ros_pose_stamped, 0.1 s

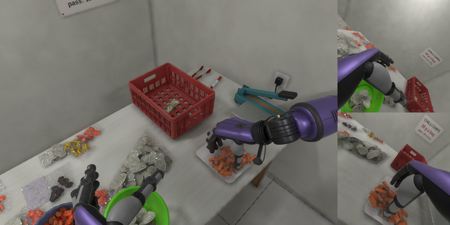R 717 -267 64, 11 8 -99, 99 9 12, 102, tips 16 -10 217, 36 118 219, 7 118 219, -22 114 212, -48 117 191. L 730 179 371, 62 -74 -29, -74 -66 11, 168, tips 26 19 216, 37 -182 218, 7 -183 219, -22 -184 213, -49 -181 180. Camera 385 263 937, 56 -42 -71, -64 -77 -4
right_pose: {position: {x: 0.7172, y: -0.2667, z: 0.0643}, orientation: {x: 0.672, y: 0.737, z: 0.069, w: 0.015}}
right_gripper: {position: 0.1017}
right_thumb: {thumb_x: 0.0158, thumb_y: -0.0100, thumb_z: 0.2175}
right_index: {index_x: 0.0364, index_y: 0.1181, index_z: 0.2192}
right_middle: {middle_x: 0.0071, middle_y: 0.1176, middle_z: 0.2188}
right_ring: {ring_x: -0.0221, ring_y: 0.1136, ring_z: 0.2124}
right_little: {little_x: -0.0484, little_y: 0.1174, little_z: 0.1913}
left_pose: {position: {x: 0.7296, y: 0.1787, z: 0.3713}, orientation: {x: 0.745, y: -0.295, z: 0.526, w: 0.285}}
left_gripper: {position: 0.1680}
left_thumb: {thumb_x: 0.0263, thumb_y: 0.0185, thumb_z: 0.2162}
left_index: {index_x: 0.0368, index_y: -0.1824, index_z: 0.2183}
left_middle: {middle_x: 0.0070, middle_y: -0.1830, middle_z: 0.2192}
left_ring: {ring_x: -0.0219, ring_y: -0.1840, ring_z: 0.2127}
left_little: {little_x: -0.0491, little_y: -0.1808, little_z: 0.1800}

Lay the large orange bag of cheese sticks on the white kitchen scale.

right_pose: {position: {x: 0.7158, y: -0.2673, z: 0.0602}, orientation: {x: 0.672, y: 0.736, z: 0.073, w: 0.018}}
right_gripper: {position: 0.1088}
right_thumb: {thumb_x: 0.0158, thumb_y: -0.0170, thumb_z: 0.2157}
right_index: {index_x: 0.0366, index_y: 0.1179, index_z: 0.2197}
right_middle: {middle_x: 0.0071, middle_y: 0.1182, middle_z: 0.2195}
right_ring: {ring_x: -0.0219, ring_y: 0.1146, ring_z: 0.2124}
right_little: {little_x: -0.0483, little_y: 0.1179, little_z: 0.1912}
left_pose: {position: {x: 0.7298, y: 0.1786, z: 0.3712}, orientation: {x: 0.745, y: -0.296, z: 0.526, w: 0.285}}
left_thumb: {thumb_x: 0.0262, thumb_y: 0.0185, thumb_z: 0.2162}
left_index: {index_x: 0.0369, index_y: -0.1823, index_z: 0.2183}
